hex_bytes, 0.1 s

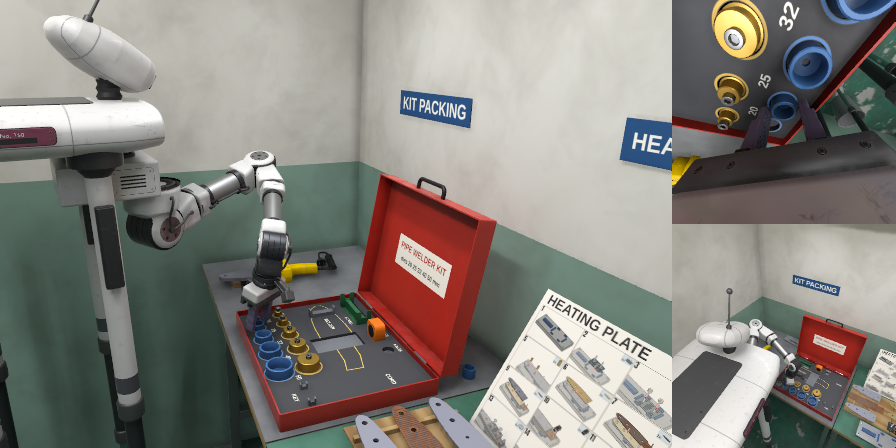R -191 632 1170, -21 97 14, -52 1 -85, 40. Base. Camera 676, 0 30 95, 100 -1 0

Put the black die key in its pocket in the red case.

7E97E97A17F87FF7E590F800800800
